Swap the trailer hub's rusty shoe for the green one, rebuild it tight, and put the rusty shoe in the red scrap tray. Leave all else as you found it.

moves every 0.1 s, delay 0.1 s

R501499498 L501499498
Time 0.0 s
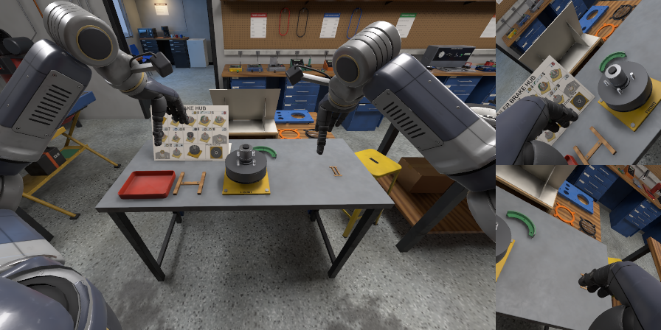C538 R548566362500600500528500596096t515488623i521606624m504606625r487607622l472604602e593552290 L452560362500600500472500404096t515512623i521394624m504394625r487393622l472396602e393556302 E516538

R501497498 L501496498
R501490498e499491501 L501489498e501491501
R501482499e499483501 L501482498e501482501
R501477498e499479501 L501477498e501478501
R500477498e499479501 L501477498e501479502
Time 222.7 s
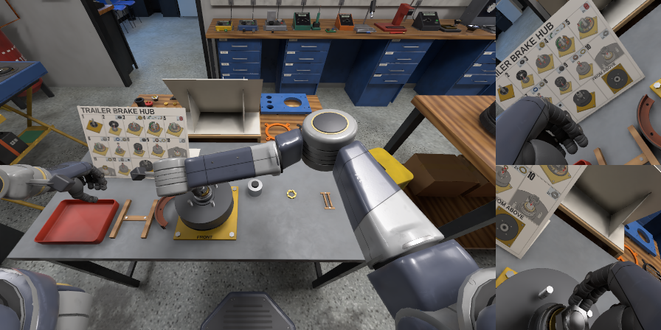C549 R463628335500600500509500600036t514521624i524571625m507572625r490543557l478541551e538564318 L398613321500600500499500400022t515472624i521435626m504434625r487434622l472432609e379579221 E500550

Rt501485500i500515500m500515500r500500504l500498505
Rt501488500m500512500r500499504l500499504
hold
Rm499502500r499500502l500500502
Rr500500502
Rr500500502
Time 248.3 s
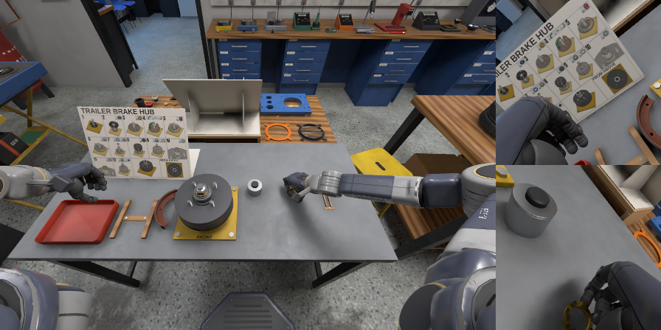C549 R545670354500600500453500588020t517522606i517570607m506544568r490540560l479540554e609572293 L398614321500600500499500400022t515472624i521435626m504434625r487434622l472432609e378579220 E500550

R500487499m500500497r500501498l500501498e499485503
R500494499
R500498499
Rm500501498r499501499l500501499
hold
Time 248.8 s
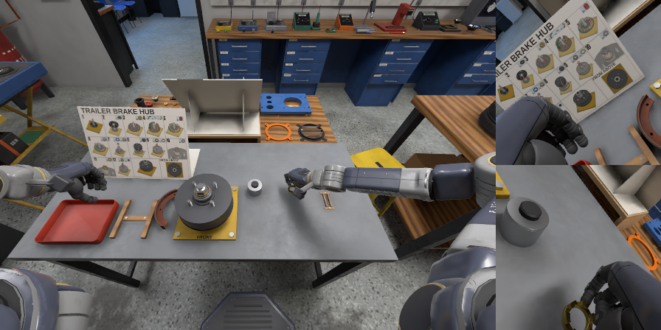C549 R545664354500600500453500588020t517523606i517570607m506544564r490541557l478541551e609566294 L398613321500600500499500400022t515472624i521435626m504434625r487434622l472432609e378579221 E500550

R495496498500502500500
R485489496500504500500r500502499
R474481493500507500500
R464474490500510500500e492512507
R458470489501511500500e486509514
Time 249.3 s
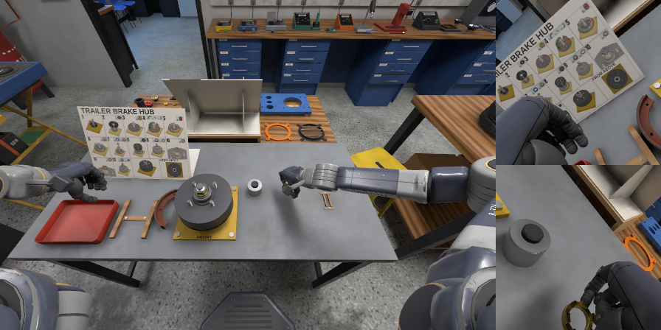C549 R537658352500600500461500592020t517523606i517570607m506545562r490543556l478541551e609569294 L398613321500600500499500400022t515472624i521435626m504434625r487434622l472432609e378579220 E500550

R457469489501512500500e478505521
R457469489500512500500e470501526
R457469490500512500500e465498528
R457469489500512500500e460497528
R457469489500512499500e455496527
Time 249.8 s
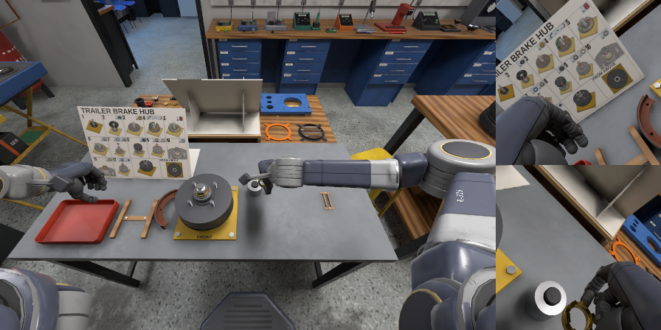C549 R512641347499600501483499599020t517523606i517570607m506545562r490543556l478541551e596571305 L398613321500600500499500400022t515472624i521435626m504434625r487434622l472432609e378579221 E500550

R457470489500511499500e452494524
R457470489500511500500e447490521
R456474488500512500500e443490517
R453480487500512500500e440495512
R451487487500512500500e437497506
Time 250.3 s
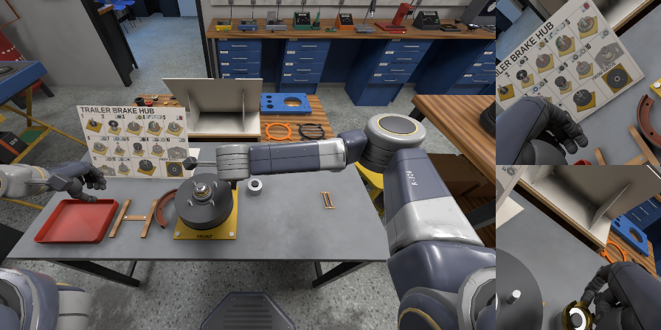C549 R484623341500600501508499600020t517523606i517570607m506545562r490543556l478541551e561566319 L398613321500600500499500400022t515472624i521435626m504434625r487434622l472432609e378578221 E500550

R449494486500512500500e434503499
R456500488500510500500e444502495
R469507490500507500500
R483505495500504500500
R494501498
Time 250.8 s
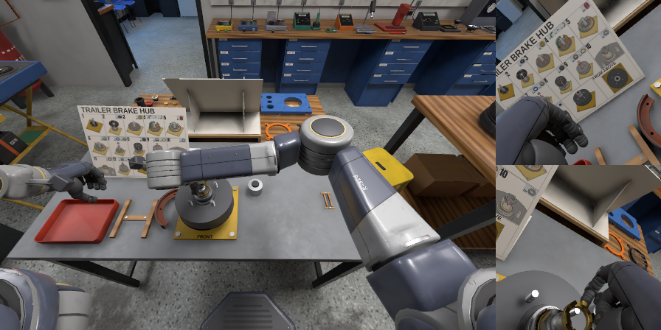C549 R465624335500600500524500597020t517523606i517570607m506545562r490543556l478541551e537567318 L398613321500600500499500400022t515472624i521435626m504434625r487434622l472432609e379579221 E500550

R501500499501500501500
hold
hold
R500506498t500511497i502487495m500500502r500499501l500500501
R501513498t501519493i504480490
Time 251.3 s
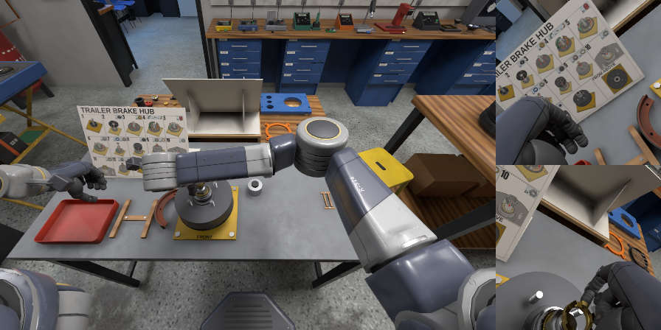C549 R463625335500600501525499597020t517523606i517570607m506545562r490543556l478541551e535568317 L398613321500600500499500400022t515472624i521435626m504434625r487434622l472432609e379579221 E500550

R502514499t501523491i504477488m500500501
R502512499t501518494i503482492
Rt501506498i497493497
Rt503499500i493501500
R501500499t501497500i498502500
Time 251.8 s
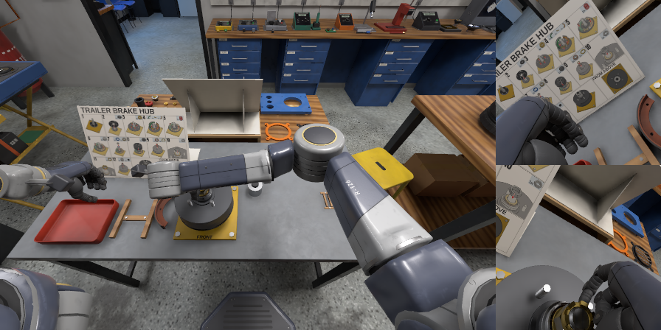C549 R464631335500600501525499597020t517522607i517571608m506545564r490542557l478541552e535572317 L398613321500600500499500400022t515472624i521435626m504434625r487434622l472432609e379579221 E500550

Rt500496500i499503500
hold
hold
Ri500501500m500499504r500499502l500500501
R501498499t500501500m500499507r500499504l501497503
R501493500500501500500m500499507l501498504
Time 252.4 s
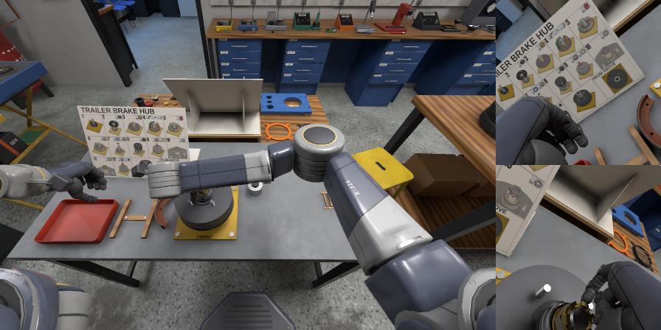C549 R464631335500600501525499597026t517519607i516574608m506544565r490542557l478541552e535572317 L398613321500600500499500400022t515472624i521435626m504434625r487434622l472432609e379579221 E500550

R501488500499501500500m500500505r500497504
R502491500m500500503r500498504
R502496500m500500502l500500502
Rr500500502
Rt500503500i501496500m500500501r500501503l501500503
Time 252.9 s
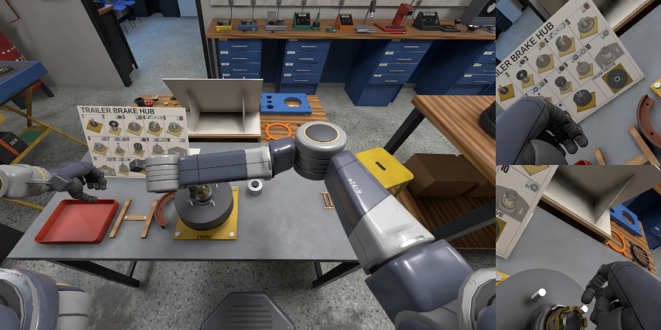C549 R464627336500600500526500597024t517519607i516574608m506543573r490539564l478539557e535570317 L398613321500600500499500400022t515472624i521435626m504434625r487434622l472432609e379579221 E500550

Rt500504500i501495500r500501502
Ri500495500
Rt500504500i500495500l500500501
hold
Rt500503500
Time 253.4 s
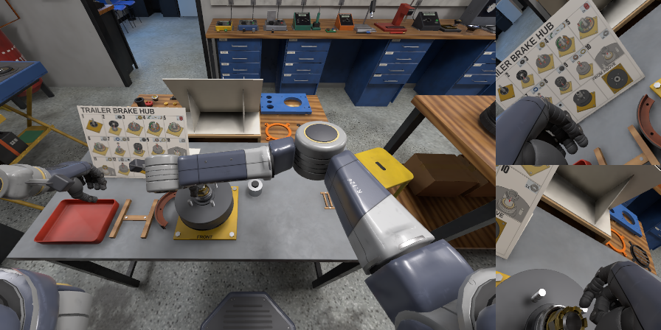C549 R464627336500600500526500597016t517524607i517567608m506543574r490540566l479539559e535570317 L398613321500600500499500400022t515472624i521435626m504434625r487434622l472432609e379579221 E500550

hold
Rt500499499i500498499
Rt500504498i501493497m500500498r500500498l500500498
R501504499t500501499i500498499m500501500r500500499l501500500
R501508499t501506498i501496498m500500498r500500498l500500499
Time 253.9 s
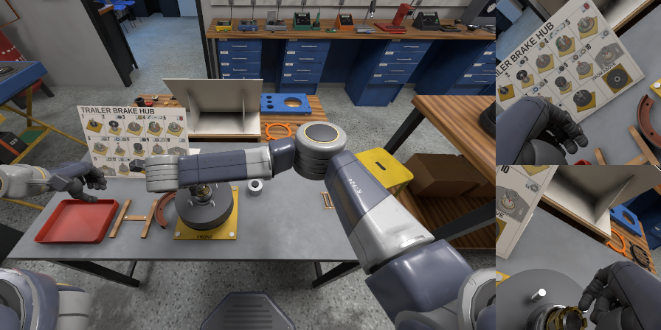C549 R464627336500600500526500597010t517528605i518562606m506543573r490540565l479539559e535570317 L398613321500600500499500400022t515472624i521435626m504434625r487434622l472432609e379579221 E500550

R501509499t500499501i499504502m500500502r500500501l500500501e497502499
R501509498t501499502i499504502
R501509498i499505503
R501508499t501497504i499506504
R502501499t501496504
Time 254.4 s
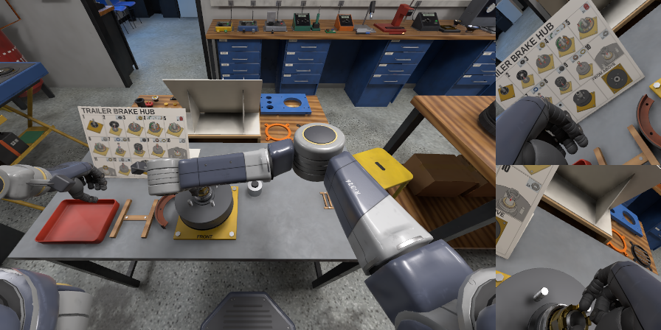C549 R463630337499600501526500597008t517531604i518563605m506543575r490540566l479539559e534571318 L398613321500600500499500400022t515472624i521435626m504434625r487434622l472432609e378579221 E500550

R501494499t501491504i498511504
R501495499t499485503i497517502
Rt499489501
R502498498t499496498i500503498
R502499498i501497499
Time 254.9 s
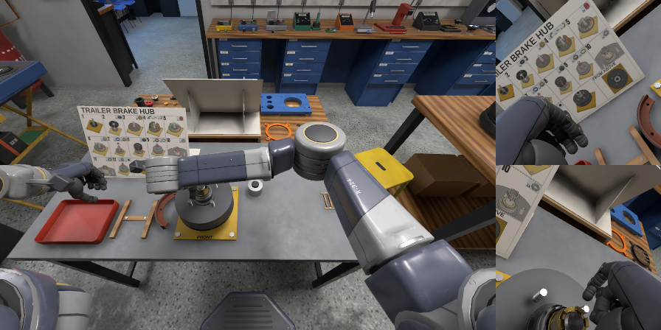C550 R464628336500600500526500597031t517516609i515580609m506543575r490540566l479539559e535570317 L398613321500600500499500400022t515472624i521435626m504434625r487434622l472432609e379579220 E500550

R501505499t500502498i501496499
R500511499
R501508498i500499500
hold
hold
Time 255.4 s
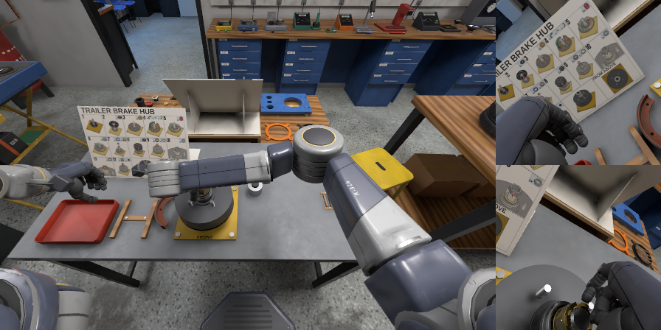C550 R464631335500600500526500597026t517519606i516576608m506543575r490540566l479539560e535572317 L398613321500600500499500400022t515472624i521435626m504434625r487434622l472432609e379579220 E500550

hold
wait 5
Rt500504500i500495500
hold
Ri500495500
Rt500497500
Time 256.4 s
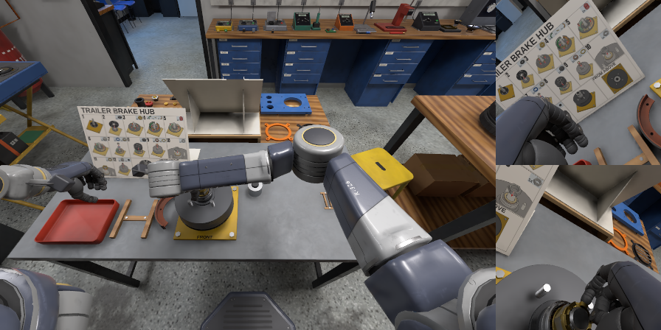C549 R464631336500600500526500597023t516520606i517571608m506543575r490540566l479539560e535572317 L398613321500600500499500400022t515472624i521435626m504434625r487434622l472432609e379579221 E500550

Rt500501500i501497499m500500499
Rt500505499i501494497m500500497r500500497l500500497
Rt501509498i502491496l501500497
Ri501492497m500500497r500500497
R501498499t501509497i501490497m500500497r500500497l501501498
R501497499m500500497l501500498
R501496499m500500497r500500497l500500498
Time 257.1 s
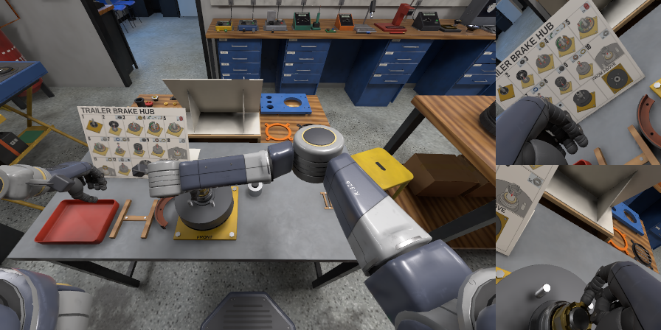C549 R464631335500600500526500597020t517522606i517570607m506544570r490540562l479540556e535572317 L398613321500600500499500400022t515472624i521435626m504434625r487434622l472432609e379579220 E500550

Rm500500497r500500497l500500498
hold
Ri502490496m500500497r500501498l500501498
hold
R501499499t500504499i501495498m500500499
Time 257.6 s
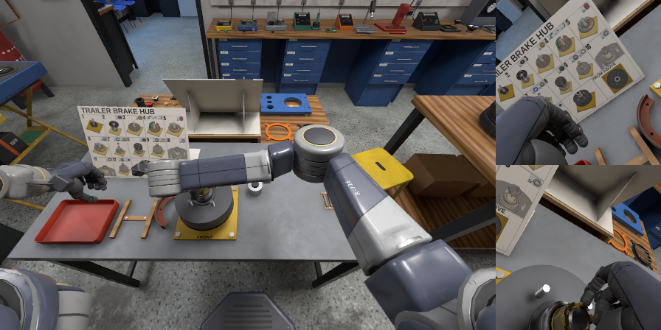C549 R464631335500600500525500597019t517522606i517570608m506544566r491540558l479540553e535572317 L398613321500600500499500400022t515472624i521435626m504434625r487434622l472432609e379579220 E500550

R501500499t499500500i499500500m500500502r500499501l500499501
Rt500498500i500501500
R502500499t500497500i500502500
R502495499t499496500i500503500e498495500
R501485499t498495500i499506499m500500502r500500502l500500502e499490501
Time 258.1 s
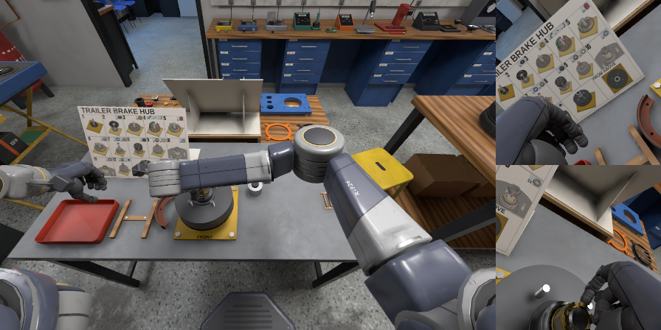C549 R464631335500600500526500597023t517520607i517572608m506544567r491540559l478540553e535572317 L398613321500600500499500400022t515472624i521435626m504434625r487434622l472432609e379579221 E500550

R501479498t499497500m500500504l500500504e498488501
R501477498t500499500m500500505r499501504
R501482499t501500500m500500504r499501504l501500504
Rm500500503l500500502
R501498499m500500502r500500502
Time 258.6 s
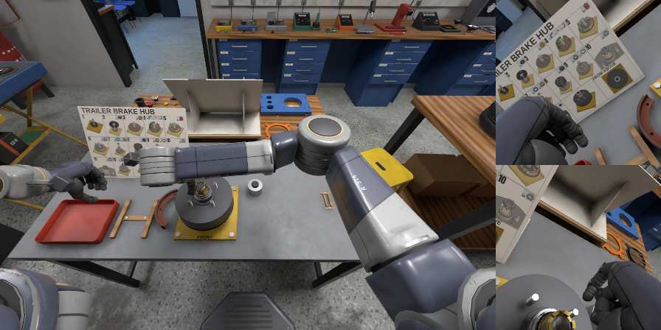C549 R464621336500600500526500597030t516516607i516578607m506543572r490540564l479539558e535567318 L398613321500600500499500400022t515472624i521435626m504434625r487434622l472432609e379579221 E500550

Rr500500502l500500501
hold
Rt500500501i500501502m500500501
Rt501496508i500506511m499501512
Rt502487515i502517517m498514535
Rt498478514i505523513m499537546
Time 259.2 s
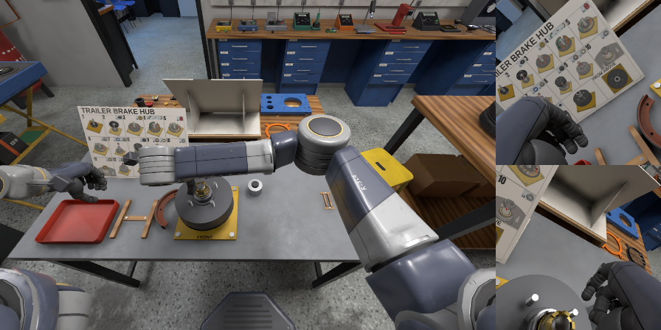C549 R464621335500600500526500597040t517511616i516587620m505545590r490540566l478539560e535567317 L398614321500600500499500400022t515472624i521435626m504434625r487434622l472432609e379579221 E500550

Rt499477508i507518505m501557536
Rt500486502m502546516
Rt500494500i503503500m501528502
hold
Rt499499500m500504499
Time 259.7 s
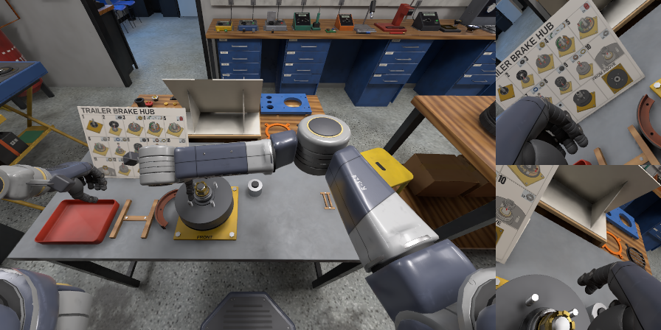C549 R464621335500600500526500597096t516489623i523605625m506604626r490540566l478539560e535567317 L398614321500600500499500400022t515472624i521435626m504434625r487434622l472432609e379579221 E500550

R506499502t499508501i501492500m500492499
R515499506500499500500t499510501i501488501m500488500
R526500512500498500500t500507501i500490500m500488500
R536502518500497500500t500505500m500495500e537499505
R541506520500496500500i499500500m500499500e545498504
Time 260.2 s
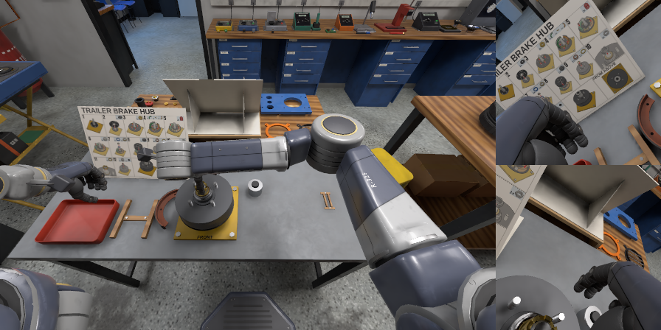C549 R474622341500600500523500597080t515498625i524592625m506593625r490540566l478539560e547567319 L398614321500600500499500400022t515472624i521435626m504434625r487434622l472432609e379579221 E500550

R542510520500496500500t500509501i500497501m500498500r500500499l501500499e545501501
R540515520500496500500t500501500i500499500m500499500r500500501l501500500e544508497
R538520519501496500500t500506501i500496500m500495500r500500499l500500499e541510494
R536527517501496500500t500497499i500503499m501500500r500500501l500499500e535509493
R534530516500496500500t500498499i500502500m500501500
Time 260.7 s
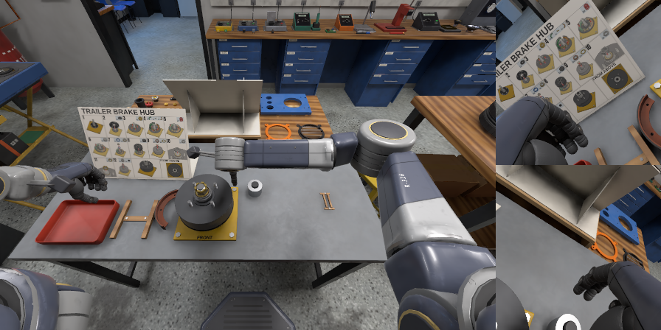C549 R494631351500600500516500599071t515504625i523590626m506590625r490540565l479539559e566570318 L398614321500600500499500400022t515472624i521435626m504434625r487434622l472432609e379579220 E500550

R531532515500496500500
R527535513500497500500m500501500
R520533509500498500500e513514493
R512527504e505511496
R505517501e501508498
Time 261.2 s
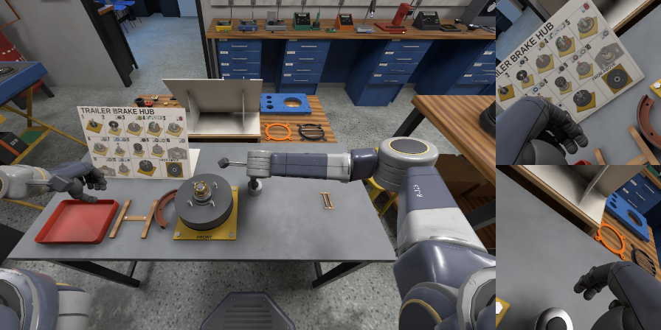C550 R508649359500600499509501600076t515502624i523592626m506592625r490540566l479539559e579578313 L398613321500600500499500400022t515472624i521435626m504434625r487434622l472432609e378579220 E500550

R501507500
R501501499
hold
hold
R501508499
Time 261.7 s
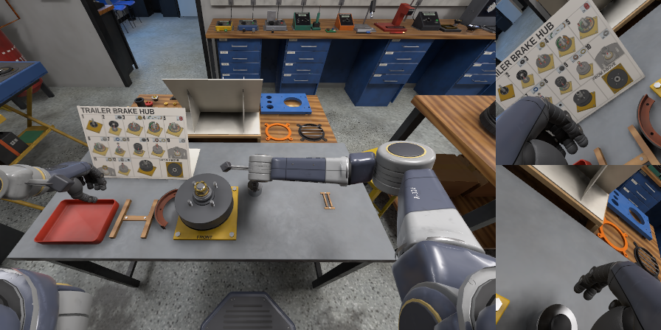C549 R508652359500600500510500600076t515502624i523592626m506592625r490540566l479539559e579579313 L398613321500600500499500400022t515472624i521435626m504434625r487434622l472432609e379579220 E500550

R500516499
R500521499
R500522500e494510499
R501520499
R501516499
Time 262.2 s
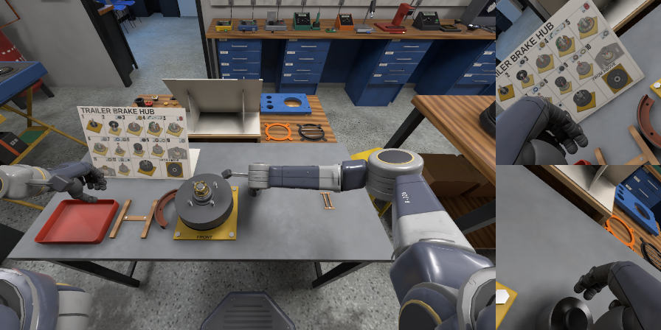C549 R508662359500600500510500600076t515502624i523592626m506592625r490540566l479539559e578584312 L398613321500600500499500400022t515472624i521435626m504434625r487434622l472432609e379579220 E500550

R501509499
R501502499
hold
Rt500506500i500497500m500496500
Rt500507500i500496500m500495500
Rt500506500m500495500
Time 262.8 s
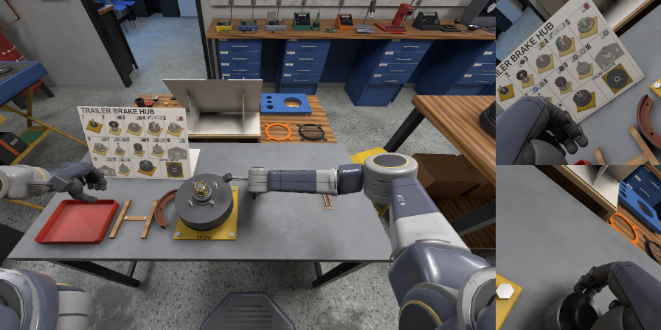C549 R508665359500600500510500600074t515503624i523592626m506591625r490540566l479539559e577586312 L398613321500600500499500400022t515472624i521435626m504434625r487434622l472432609e379579220 E500550

Rt500506500i500496500m500495500
Rt500505500i500496500m500495500
Rt500505500i500496500m500495500
Rt500504500i500496500m500495500
Rt500499500i500496500m500499500
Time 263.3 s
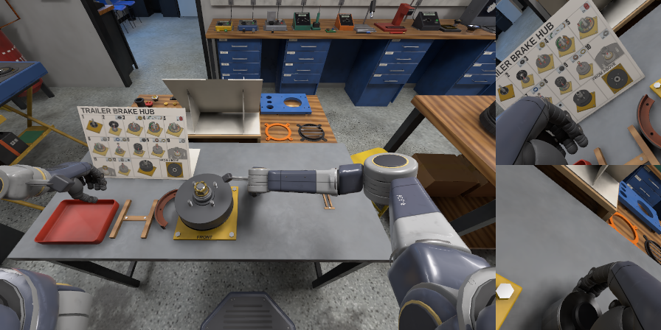C549 R508665359500600500510500600058t515512624i523585626m506583625r490540566l479539559e577586312 L398613321500600500499500400022t515472624i521435626m504434625r487434622l472432609e379579220 E500550

Ri500496500
Ri500496500
Rt500504500i500500499m500498500
Rt500511499i500498499m500495499r500500498l500501499
Rt501517499i500495500m500493499r500500497l501500497
Rt501517498i500493500m500492498r500500497l501501497
Ri499491499m500490498r500500497
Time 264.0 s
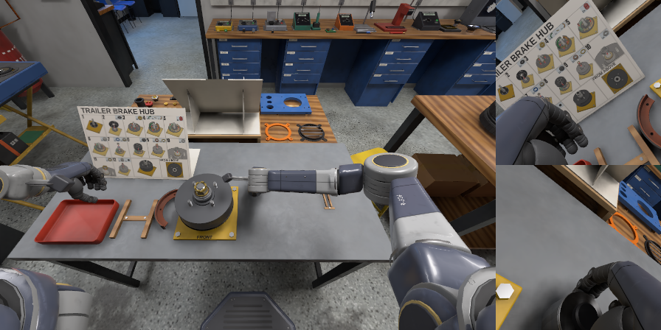C549 R508665359500600500510500600054t515513624i524582625m506582625r490540565l479539558e577586312 L398613321500600500499500400022t515472624i521435626m504434625r487434622l472432609e379579220 E500550

R501494499t501516498i499491499r500500497l501501498
R501487499r500500497l500500498
R501479499r500500497l500500498e505488502
R500474499e504485503
R500476499r500501497l500501498e505487502
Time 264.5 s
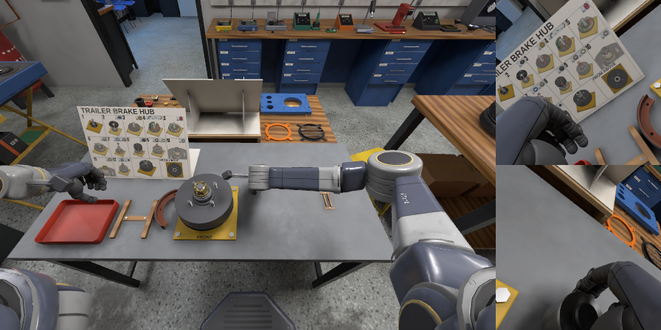C550 R508660359500600500510500600053t515513624i524581625m506581625r490540560l479540554e578584312 L398613321500600500499500400022t515472624i521435626m504434625r487434622l472432609e379579220 E500550

R501481499e503489502
R501489499
R501496500r500501498l500501498
hold
hold
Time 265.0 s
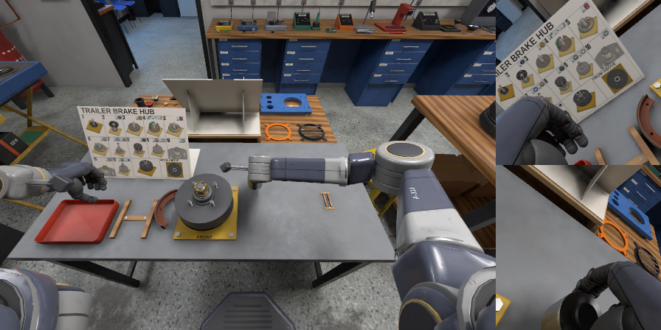C549 R508652359500600500510500600053t515513624i524581625m506581625r490541557l478541552e579579313 L398613321500600500499500400022t515472624i521435626m504434625r487434622l472432609e379579220 E500550

R495490496500499501500r499502499
R489479492500497501500
R483468488501496500500
R477461486501495500500e487480508
R475458485500494500500e485478508
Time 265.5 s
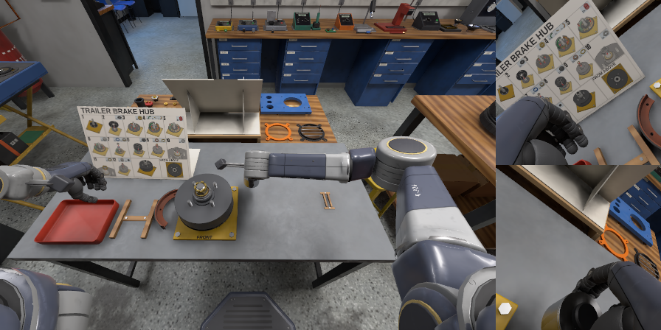C550 R503644356500600500506500600053t515513624i524581625m506581625r490543556l478542551e578576314 L398613321500600500499500400022t515472624i521435626m504434625r487434622l472432609e378579220 E500550

R475458485500494500500e484478507
R474459485500494500500
R472461483500494500500
R467469480500494500500
R462478478500494500500e467488505
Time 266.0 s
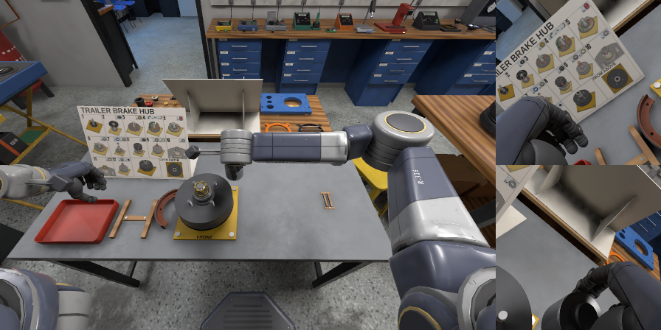C549 R486619347500600501494499600053t515513624i524581625m506581625r489543556l478542551e565563319 L398613321500600500499500400022t515472624i521435626m504434625r487434622l472432609e378579220 E500550

R459487476500495500500e463493504
R459496476500495500500e461500502
R467501480500496500500e470502499
R478503486500497501500e479501499
R491502493
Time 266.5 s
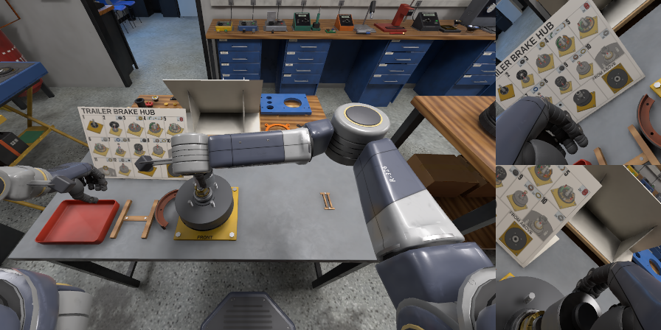C549 R466616336500600500485500599053t515513624i524581625m506581625r489543556l478542551e549562320 L398614321500600500499500400022t515472624i521435626m504434625r487434622l472432609e379579220 E500550

R499500498
hold
hold
R501508499t501520497i499491499m500490498
R501516500t501523496i499489499m500488497
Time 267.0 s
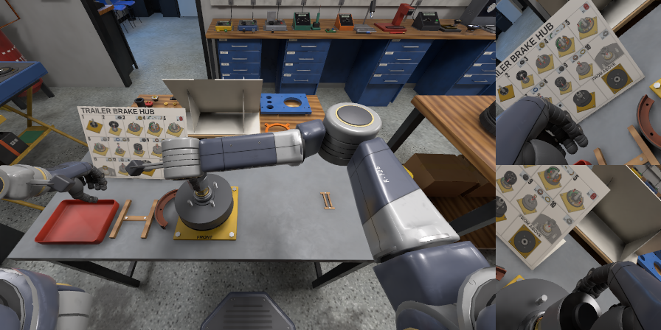C549 R463616335499600500484500599053t515513624i524581625m506581625r489543556l478542551e546562319 L398613321500600500499500400022t515472624i521435626m504434625r487434622l472432609e379579220 E500550

R501519500t501524496
R501518500
R501515498i499489499
R501511498
R501508499e500501500
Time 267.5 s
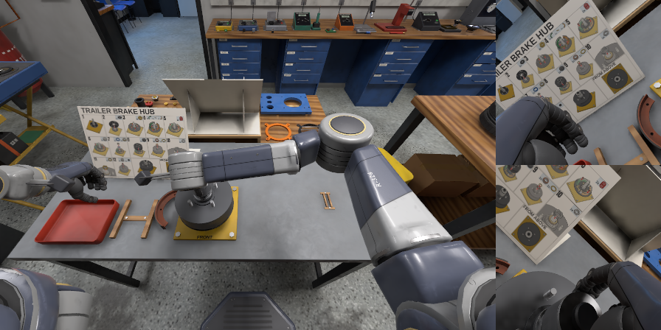C549 R463626335499600500484500599053t515513624i524581625m507581625r489543556l478542551e546568319 L398613321500600500499500400022t515472624i521435626m504434625r487434622l472432609e379579220 E500550

R501506499
hold
R501500499
hold
hold
R501503499t503535491i498483497m499482495
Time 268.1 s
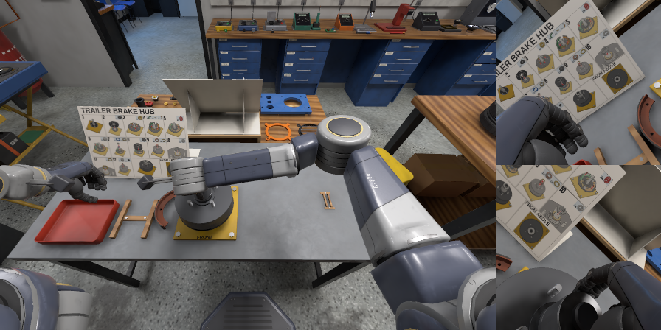C549 R463629335499600500483500599053t515513624i524581625m507581625r489543556l478542551e546568319 L398613321500600500499500400022t515472624i521435626m504434625r487434622l472432609e379579220 E500550

R501507499t504540489i498481497m499480495
R501509499t504541487i498479496m499479494
hold
R501502499
R501496499
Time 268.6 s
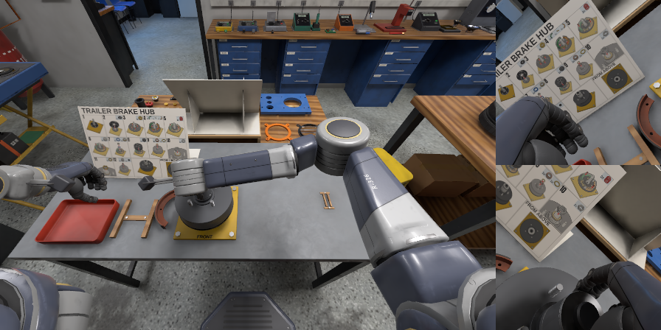C549 R463630336499600501483499599051t515514624i523580625m506581625r489543556l478542551e546569320 L398613321500600500499500400022t515472624i521435626m504434625r487434622l472432609e378579221 E500550

R501496499
hold
hold
hold
R501496499
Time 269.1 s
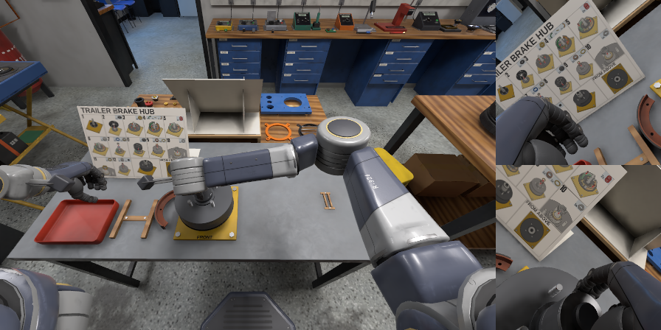C550 R463629335500600500483500599051t515514624i524580625m506581625r489543556l478542551e546569319 L398613321500600500499500400022t515472624i521435626m504434625r487434622l472432609e379579220 E500550

Lt500505501i500494501m500498501r500501499
Lt500517502i501481502m500488502r501512493l501505498
Lt500530501i502472501m501473502r502522476l505522487
Lt500533498i503468498m502466500r503524457l507530468
Lt500524496i502478497m502472498r502513458l505520459
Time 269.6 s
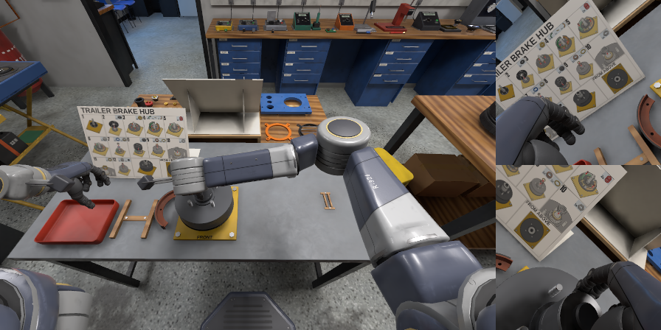C550 R463629335500600500483500599052t515514624i524580625m506581625r489543556l478542551e546569319 L398613321500600500499500400078t515500626i523405627m505409628r489458595l478455594e379579220 E500550

Ll501506469
Lr500499488l500499483
Lr500499496l500500496
Lr500499497l500500498
Ll500500498
Ll500500498
Ll500500499
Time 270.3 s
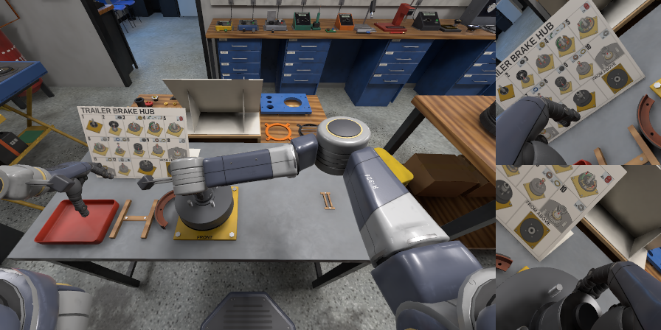C550 R463629335499600500483500599052t515514624i524580625m506581625r489543556l478542551e546569319 L398613321500600500499500400096t515512623i524396625m506393625r490460566l479461560e379579220 E500550

R501497499t503526495i499487498m500487497 L502500499500498500500t500488502i500506501m500507500
R501498499t500504500i500498500m500498500 L503502501500495500500t500483502i500512501m500512500
R501499499t500499500i500501500m500501500 L505504504500491501500t500484501i500509500m500512500
Rt500498500i500503500m500502500 L506506507500487501500t500489500i500505498m500512500
R501496498t500498500i500504500m500504500 L507508509501484500500t500489500i500506499m500512500
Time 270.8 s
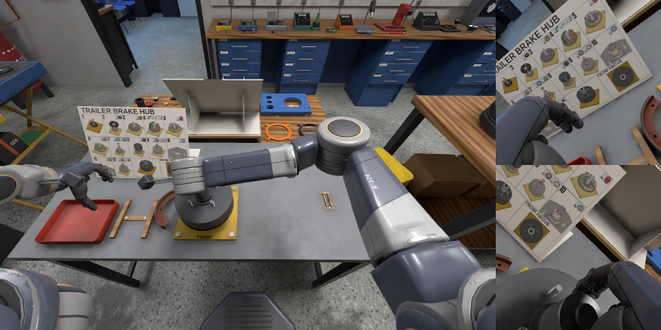C549 R463629335499600500484499599056t514511624i524582625m506582625r489543556l478542551e546569319 L399615323499600500510500401073t515495625i524408626m506406625r490460566l478461560e378579222 E500550

R502487499t500494499i500506500m500506500r500499501l500499501 L508508510501483500500t500486500i500510500m500512500
R505476498t501487499i500512500m500512500r500499502e502486501 L508508510500483501500t500487500i500512500m500512500
R512466496t501490500i500508500m500508500r500498506l500499504e509478502 L508508509500483501500t500490500i500511500m500512500
R522465493500501500500t500496501i500503500m500503500r500499504 L508508509501483500500t500491500i500511500m500512500
R536478489500503500500r500499507l501499506 L508507509501482500500t500496500i500512500m500511500e498505530
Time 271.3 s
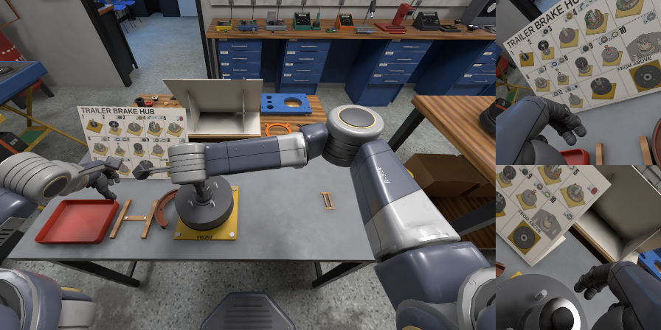C550 R467617334499600501484499599079t515500624i524593625m506593625r490541560l478540553e549563319 L403620328499600500541501409039t515478625i524423626m506425626r490460566l478461560e376582234 E500550

R545491487499504499500 L508507510501482501500t500497500i500506500m500506500e499503533
R548496486499504499500t500501500r500499504l501499504 L508508510500483501500t500497500i500506500m500504500
R549498486500504500500 L508509510500483501500t501491498i500504499m500504499r500500499l501499499
R549500485500504500500m501500500e543498491 L508510509500483501500t500498500i500503500m500501500r499500500
R548500485499504499500 L508511509501483500500r500500501
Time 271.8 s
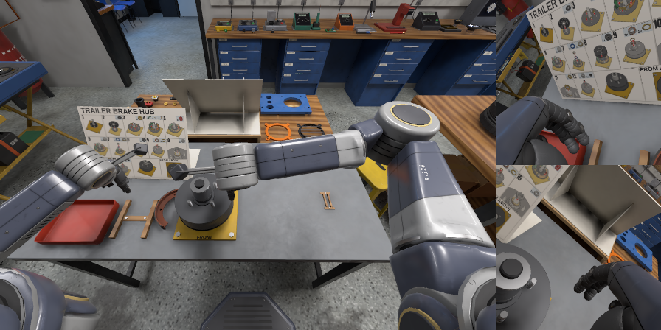C550 R491612328499600501491499600076t515501625i524592625m506592626r490540566l479539559e568560318 L406625334498600501569502428019t515469624i524435625m506436625r490460566l479461559e376585252 E500550

R549499485499504499500 L508512509501483500500r500500501
R548499485499504500500e546500480 L509515509500483500500l500501501
R548499486499503500500e546498475 L510518510500483501500e514511531
R544499487500503499500e542499473 L511524509500483501500e516513528
R534499489500503499500e532500476 L512533508500485500500e518518522
